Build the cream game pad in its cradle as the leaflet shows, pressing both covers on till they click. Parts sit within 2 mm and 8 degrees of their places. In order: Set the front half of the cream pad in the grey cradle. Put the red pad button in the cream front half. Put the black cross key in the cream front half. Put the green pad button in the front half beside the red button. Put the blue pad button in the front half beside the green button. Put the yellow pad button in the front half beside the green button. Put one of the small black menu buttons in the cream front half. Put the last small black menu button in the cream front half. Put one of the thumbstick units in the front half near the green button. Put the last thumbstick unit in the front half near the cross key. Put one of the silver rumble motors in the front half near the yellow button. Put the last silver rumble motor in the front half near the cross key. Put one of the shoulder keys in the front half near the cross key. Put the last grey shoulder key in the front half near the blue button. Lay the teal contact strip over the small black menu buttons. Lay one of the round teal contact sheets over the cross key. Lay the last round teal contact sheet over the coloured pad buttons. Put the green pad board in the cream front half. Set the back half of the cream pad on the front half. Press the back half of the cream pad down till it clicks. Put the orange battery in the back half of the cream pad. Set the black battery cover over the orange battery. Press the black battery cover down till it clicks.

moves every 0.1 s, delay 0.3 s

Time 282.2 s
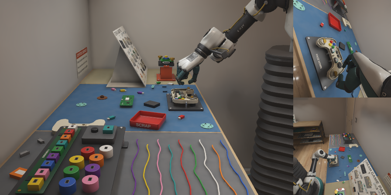C518 R540579531486596524413500450012t518527607i518565608m507543569r490541561l478540555e594555606

R443498494499490500500r500500502l500500502
R443498495499489501500
R443499495499489501500l501499502
R443499495500490501500
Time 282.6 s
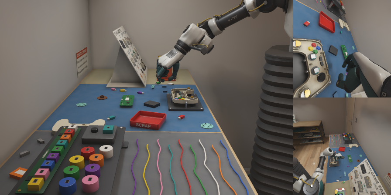C518 R519577530485596523418501442011t518529606i518565608m507543573r490540565l478540558e575533610

R443500495500490501500
R445502495500491501500
R449504495500492501500
R459508495500494501500
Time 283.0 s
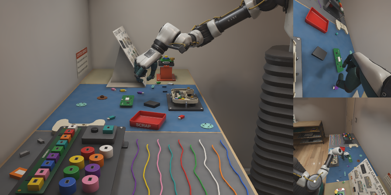C518 R496576529482596520427501432010t518529606i518565608m507543574r490540566l479539560e572535602

R470512496500496501500
R483514497
R493512497
R500508499
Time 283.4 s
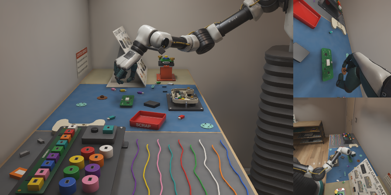C518 R477578527480596518433500425010t518529606i518565608m507543574r490540566l479539560e569540583

R502504500
R502501500
hold
hold
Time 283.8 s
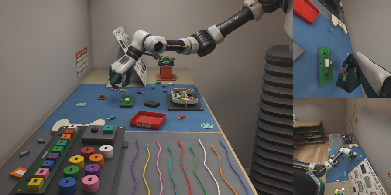C518 R473583527479596518434500425010t518529606i518565608m507543574r490540566l479539560e568542576

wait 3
R502498501
R503497502
hold
hold
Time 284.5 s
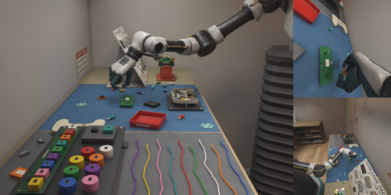C518 R473583527479596518434500425010t518529606i518565608m507543574r490540566l479539560e568542575

hold
hold
B502500500
B506501500
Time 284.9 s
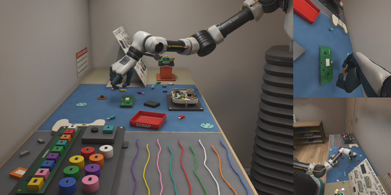C518 R474583527479596518434500425010t518529606i518565608m507543574r490540566l479539560e569542576

R501498500 B512501500
B518502500
B524503500
B528503500
B533503500
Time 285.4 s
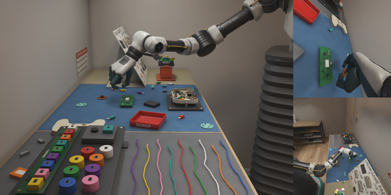C518 R473583526479596518434500425010t518529606i518565608m507543574r490540566l479539560e568542574

B537504499
B541505499
B545505500
B548505500
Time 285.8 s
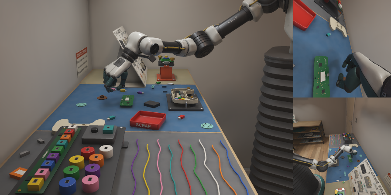C518 R468583515479596518434500425010t518529606i518565608m507543574r490540566l479539560e563542564

B550505500
B552506499
B554506500
B556506500
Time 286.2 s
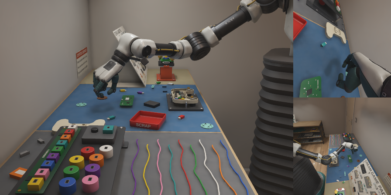C518 R460583499479596518434500425010t518529606i518565608m507543574r490540566l479539560e555542548

B554506500
B555506499
B554506499
B553505500
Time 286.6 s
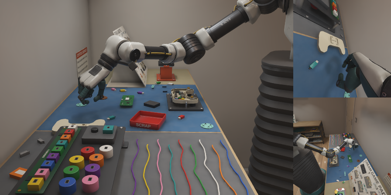C518 R451583479479596518434500425010t518529606i518565608m507543574r490540566l479539560e546542528

B550505500
B547505500
B544505499
B541505500
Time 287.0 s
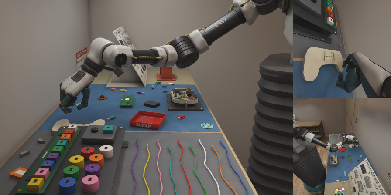C518 R442583461479596518434500425010t518529606i518565608m507543574r490540566l479539560e536542508

B538504500
B533503500
B528503499
B522503500
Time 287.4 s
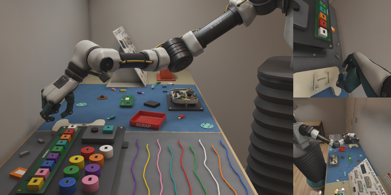C518 R433583442479596518434500425010t518529606i518565608m507543574r490540566l479539560e528542491

B517502500
B511501500
B506501500
hold
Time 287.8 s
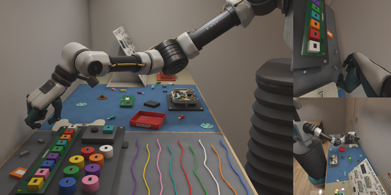C518 R427584431479596518434500425010t518529606i518565608m507543574r490540566l479539560e523542480

hold
hold
hold
hold
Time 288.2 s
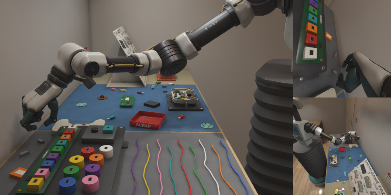C518 R426583428479596518434500425010t518529606i518565608m507543574r490540566l479539560e521542478

R502504500
R502509501t500501500i500499500
R503511502t500506498i501494498r500500499l500500499
R502508501t500502500i500497500r499500500l500500499
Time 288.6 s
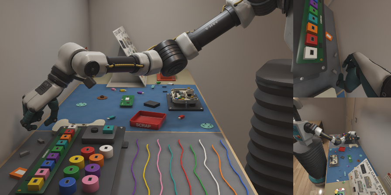C518 R426583428479596518434500425010t518529606i518565608m507543574r490540566l479539560e521542477

R502504500t500508497i501493497m500500499r500501499l500500499
R501501500t500499501i500500501m500500501r500500501l500500501
Rt500504498i501494498m500500499r500501499l500500499
Rt500496502i500503502m500501501r500500501l500500501
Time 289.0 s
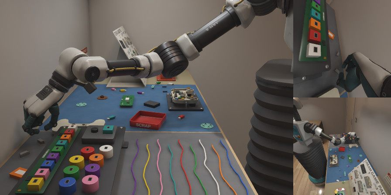C518 R426587429479596518434500425006t518532606i518562607m507543574r490540566l479539559e522543477

Rt500497501
Ri499504502
Ri499502500
R500501500501500501500
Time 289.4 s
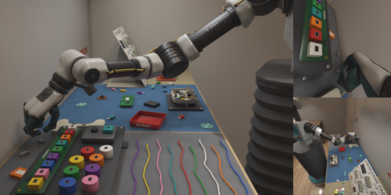C518 R426588428479596518434500425001t518535605i519558606m507543573r490540565l479539559e522543476

R497508500503500503500
R496513499504500504500
R497513499504500504500
R499509499
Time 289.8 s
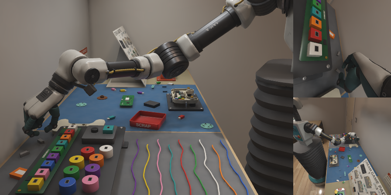C518 R426588429479596518434500425007t518532606i518562608m507544574r490540566l478539560e522543476

R501506500
R501503501
R501501501
hold
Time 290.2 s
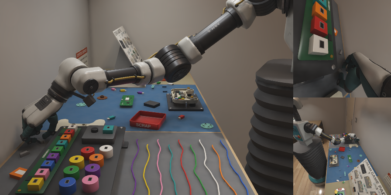C518 R424594428475594523434501425007t518532606i518563608m507544574r490540566l478539560e524545471

hold
Rt500505500i501496500
hold
Ri501496500
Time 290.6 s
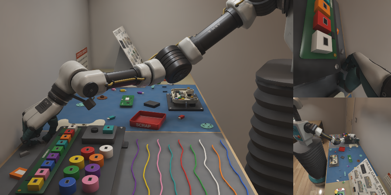C518 R424595428475594523434500425007t518532606i518563607m507544574r490540566l478539560e524546470

Ri500496500
Rt500497500i499500500
Rt500498499i500500499m500500499r500500498l500500498
Rm500500497r500500497
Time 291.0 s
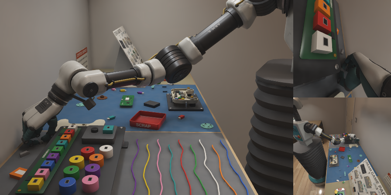C518 R424595428475594523434500425001t518536606i519559607m507544574r490540566l478539560e524546470

Rt500501499i500498500l501500497
R502496500m500500497r500501498
Rr500501498
R502496501t500501500l500501499
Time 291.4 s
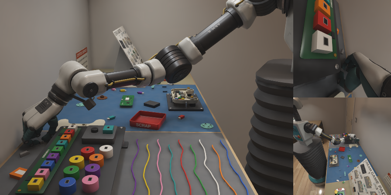C518 R424595428475594523434500425002t518534606i519558607m507544572r490540564l478539558e524546470

R501495501
R501492501t500502500
R501488500
R502484500i500498500
